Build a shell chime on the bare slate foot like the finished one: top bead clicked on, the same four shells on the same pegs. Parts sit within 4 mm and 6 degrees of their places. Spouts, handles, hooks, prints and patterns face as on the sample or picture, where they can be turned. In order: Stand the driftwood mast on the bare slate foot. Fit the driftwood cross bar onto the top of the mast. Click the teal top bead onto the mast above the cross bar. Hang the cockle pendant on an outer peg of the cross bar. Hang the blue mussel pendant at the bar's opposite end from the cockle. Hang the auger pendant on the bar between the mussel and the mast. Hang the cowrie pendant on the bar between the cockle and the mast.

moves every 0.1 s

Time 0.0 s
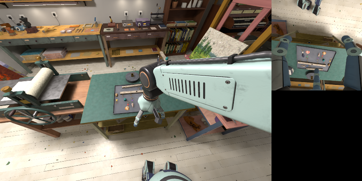C550 R516608304500600500403500525142t500418647i571541647m429541647e554506236

hold
B504499503
B513498512
B525497524
B538496535
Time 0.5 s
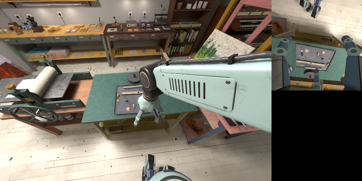C550 R516607304500600500403500525142t500418647i571541647m429541647e554506235

B549495544
B556494552
B560494556
B562494558
B562494557
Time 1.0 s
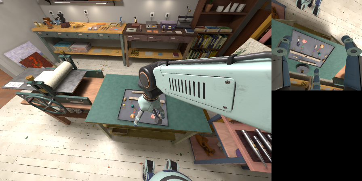C550 R516608304500600500403500525142t500418647i571541647m429541647e553506233

B558494554
B551495547
B542495539
B530496529
B519498518
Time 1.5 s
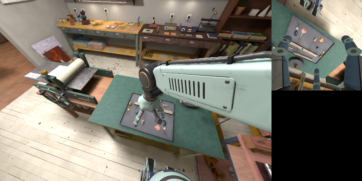C550 R516608303500600500403500525142t500418647i571541647m429541647e554506234

B507499507
hold
hold
hold
hold
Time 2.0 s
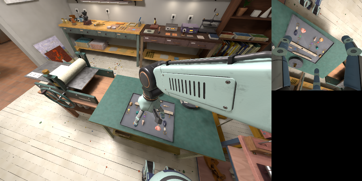C550 R516608304500600500403500525142t500418647i571541647m429541647e555506236

hold
hold
R500500500t500501500i499500500m501500500
R501504505500497500500t500512500i490494500m510494500
R503509512500493499500
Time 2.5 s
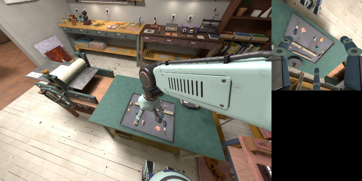C550 R516609305500600500402500522134t500425647i565537647m435537647e554506237

R505515520500489499500t500510499i491495499m509495499
R506520527501485499500t500507499i491495499m509495499
R508523529501482499500t500506500i490495500m510495500
R509523529500482499500t500506500i490494500m510494500
R510522528500482499500t500506500i489494500m511494500
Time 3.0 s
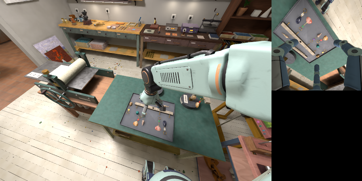C550 R520619318501600500400501495107t500436647i552530647m448530647e549510251

R510522528500482500500t500507500i490494500m510494500
R510522527500482500500t500508500i490494500m510494500
R510522527500482500500t500508500i490494500m510494500
R510521526500482500500t500509500i490494500m510494500
R510521526500483500500t500509500i490494500m510494500
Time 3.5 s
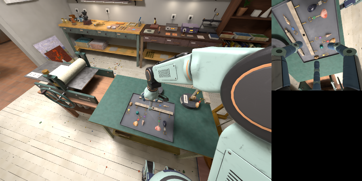C550 R526632335501600499409501458072t500449646i535521647m465521647e546517267

R510521526500483501500t500511500i490494500m510494500
R509521526500482501500t500512500i496497500m504497500
R509520526500482501500t500512500i496498500m504497500
R509520526501482501500i499500500m501500500
R509521525501482501500t500506498i488493496m512493496
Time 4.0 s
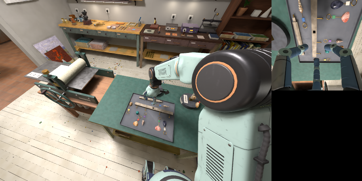C550 R531644349499600499428499430050t500465646i528516647m472516647e546527281

R508522524500482500500t500504500i499499500m501500500
R508523525501482500500t500508498i491495497m509495497
R508524524501483500500t500516496i484491493m516491493
R508525523501482500500t500500501i504502501m496502501
R508526522501482500500
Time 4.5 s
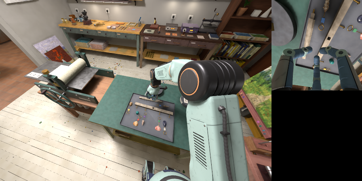C550 R536657362500600499457499410028t500475645i518510644m482510644e547540294

R508526519501484500500
R507525516501486500500
R506520512501489500500
R504514507501493500500
hold
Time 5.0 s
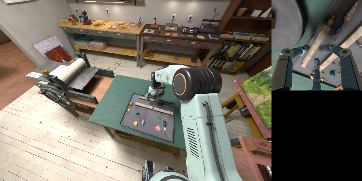C550 R539668369500600499476499403045t500470647i527515646m473515646e548551301

R500502500
hold
hold
hold
R496501500
R493504499
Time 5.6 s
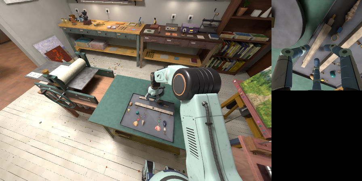C550 R538668369500600500476500403045t500470647i527515646m473515646e548551301

R494509499500499500500
R496512499
R498511499
R500508499
R499504497
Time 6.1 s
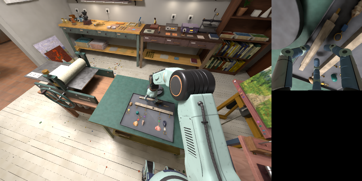C550 R536673368500600500477500403045t500470647i527515646m473515646e547554303

R498501494
R498500493
R498500493
R498500493
R498500495
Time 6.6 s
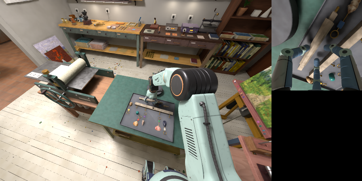C550 R535673365500600500476500403046t500469647i527515646m473515646e546552302

R500500500
R501501504
R501504504
R500505502
R500504500
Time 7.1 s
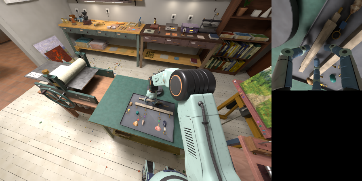C550 R535675366500600500477500403046t500469647i527515646m473515646e546553302

hold
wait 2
R500501500
R500503500
R500504500
R500504501
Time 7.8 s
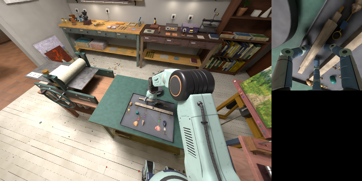C550 R535676365500600500477500403046t500469647i527515646m473515646e546554303

R500504501
R500505500
R500500500
R500500499t500499500
hold
hold
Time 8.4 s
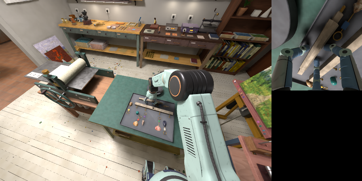C550 R535677366500600500477500403046t500469647i527515646m473515646e546554303

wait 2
Rt500501500
R500499500t500510500i491495500m509495500
Rt500511496i486492495m514492495
Rt500522490i472484485m528484485
R500499500t500529483i466480475m534480475
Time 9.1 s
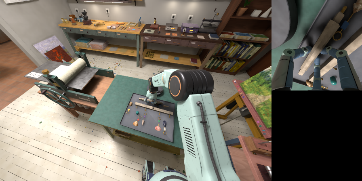C550 R535677365500600500477500403019t500476645i510510641m489510641e546554303

R500497500t500529484i475482482m525482482
R500494500500500499500t500529485i483484486m517485486
R500490500
R500486500t500528485i483485486m517485486
R500486500t500527485i484485487m516485487
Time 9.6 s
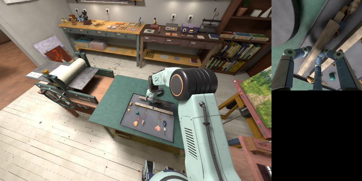C550 R536672366501600500476500403014t500477645i505509639m494509639e546552302

R500488500t500526487i486486489m515486489
R500491500t500525487i487486489m514487489
R500495500t500524488i488487490m513487490
Rt500523489i488487491m512488491
Ri489488491m511488491
Rt500522490i490488492m511488492
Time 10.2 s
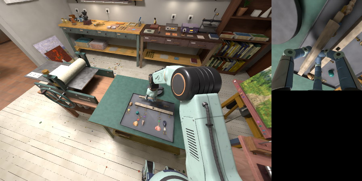C550 R536669365501600500477500403014t500476646i506509640m494509640e546549300

Rm510489492
R500499500500501500500t500525487i487487489m513487489
R500495501501504501500t500528484i483485485m517485485
R499491502502507502500t500529484i483484485m518484485
R498488502503512502500
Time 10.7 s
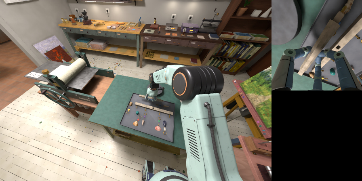C550 R535667366499600501471501404014t500477646i506509640m494509640e547548299

R498488501504515503500
R498489501504516503500
R499490502504517503500
R498492502505517504500
R498492502505517504500
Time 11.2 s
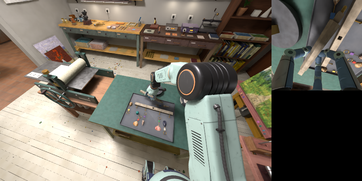C550 R534661367495599510443506418014t500477646i506509640m494509640e548542295

R499493502504517504500
R499493501504516504500
R499494501505516504500
R499494501505517504500
R499495501504516504500
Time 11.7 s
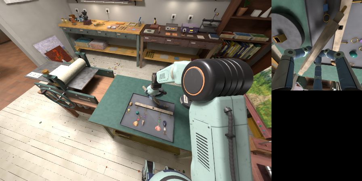C550 R534657368493598521420507441014t500477646i506509640m494509640e548538292

R499496502504516505500
R499496502505516505500
R499496501505516505500
R499496500504516506500
R499496501505516507500
